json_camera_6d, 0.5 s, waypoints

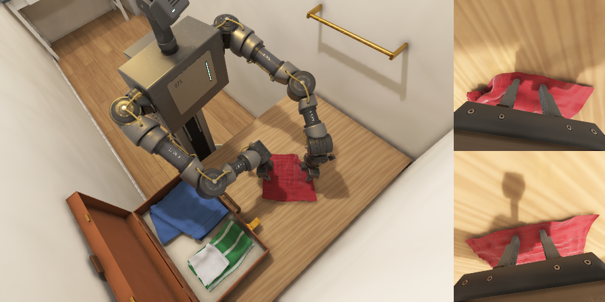R 206 112 1208, 39 48 79, 15 -87 46, 41. L 387 112 1178, 9 48 87, 1 87 -49, 41. Base. Camera 1927, -14 -48 -87
{"right": {"position": [0.206, 0.112, 1.208], "rotation": [-0.910, 0.058, 0.411, 0.153, -0.874, 0.462], "gripper": 0.041}, "left": {"position": [0.387, 0.112, 1.178], "rotation": [0.996, -0.052, -0.073, 0.010, 0.874, -0.486], "gripper": 0.041}, "base": [0.000, 0.000, 0.000]}

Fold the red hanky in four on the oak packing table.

{"right": {"position": [0.208, 0.114, 1.213], "rotation": [-0.910, 0.058, 0.411, 0.153, -0.874, 0.462], "gripper": 0.041}, "left": {"position": [0.387, 0.112, 1.178], "rotation": [0.996, -0.052, -0.073, 0.010, 0.874, -0.487], "gripper": 0.041}, "base": [0.000, 0.000, 0.000]}
